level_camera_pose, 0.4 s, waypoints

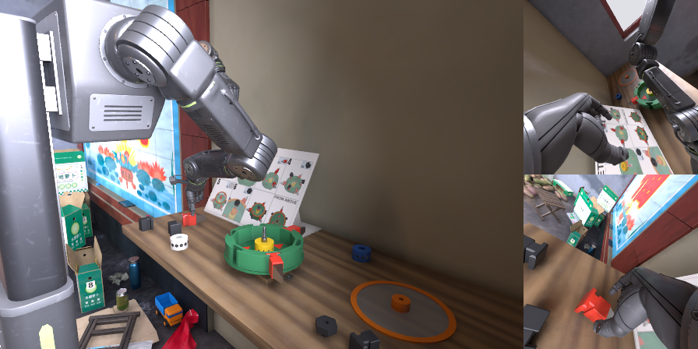R -237 354 1023, 0 100 0, -35 0 94, 30, tips 13 10 104, 13 69 106, 6 37 62, -8 34 56, -18 33 50. L -116 8 1030, 0 100 0, -83 0 56, 33, tips 12 -7 104, 12 -70 105, 5 -36 62, -8 -34 55, -18 -33 50. Base. Camera 407, 0 21 98, 100 -2 0
R441588506500600500465500594030t500500500i500500500m500500500r500500500l500500500 L471502508500600500417500556033t500500500i500500500m500500500r500500500l500500500 B500500500

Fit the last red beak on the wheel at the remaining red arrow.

R441593506500600500465500594030m500500499r500500499l500500499 Li500501500m500500499
